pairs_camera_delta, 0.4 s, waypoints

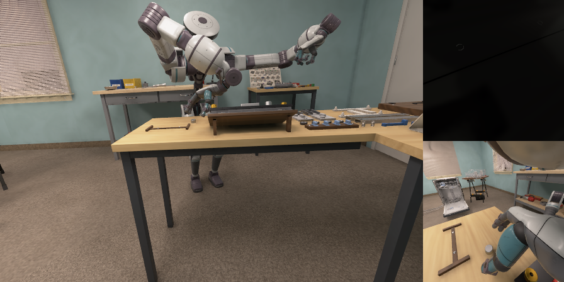R -78 -149 968, -42 90 -9, -70 -25 67, 98, tips 22 1 153, 34 119 155, 9 121 154. L 597 -485 1218, 5 95 32, 100 -4 -3, 4, tips 25 -41 134, 26 -75 135, 9 -54 93. Base. Camera 969, -5 -95 -31

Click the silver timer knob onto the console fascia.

R: position x=-4 y=+1 z=-3 rotation rx=+22.3 ry=-8.3 rz=-20.7 grip=-32 thumb thumb_x=-1 thumb_y=+18 thumb_z=+0 index index_x=+0 index_y=-17 index_z=-1 middle middle_x=+0 middle_y=-18 middle_z=+0 | L: position x=-1 y=+0 z=+0 rotation rx=+0.0 ry=+0.0 rz=-0.1 thumb thumb_x=+0 thumb_y=+0 thumb_z=+0 index index_x=+0 index_y=+0 index_z=+0 middle middle_x=+0 middle_y=-1 middle_z=+0 | base forward=+0 left=+0 turn_left=+0.0
